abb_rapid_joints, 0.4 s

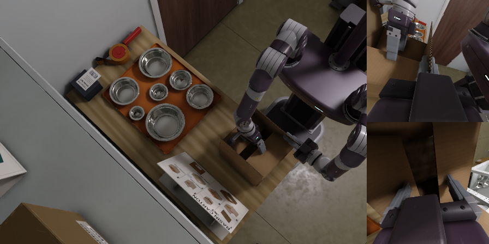R joints -9 22 43 88 -133 -33 -32, 428 -39 1037, -1 41 -91, 1 91 41, 94. L joints 15 27 44 104 -110 -77 17, 329 50 1119, -7 -96 -26, -98 2 20, 7. Torso joints 859. Base. Camera 860 86 2649, -17 -25 -95, -69 72 -7
T_ROB_R: MoveAbsJ [-9.0,22.3,42.5,87.7,-132.6,-33.4,-31.9], vmax, fine, tool0;
T_ROB_R: g_MoveTo 93.8;
T_ROB_L: MoveAbsJ [15.0,26.8,44.0,103.6,-110.4,-77.0,17.2], vmax, fine, tool0;
T_ROB_L: g_MoveTo 7.0;
Set_torso [859.0];
Set_base [0.0,0.0,0.0];

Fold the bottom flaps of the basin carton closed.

T_ROB_R: MoveAbsJ [-9.0,22.7,42.4,87.6,-133.0,-33.7,-31.5], vmax, fine, tool0;
T_ROB_R: g_MoveTo 94.0;
T_ROB_L: MoveAbsJ [13.4,33.8,39.1,98.8,-112.6,-79.7,35.9], vmax, fine, tool0;
T_ROB_L: g_MoveTo 0.1;
Set_base [0.0,0.1,0.0];
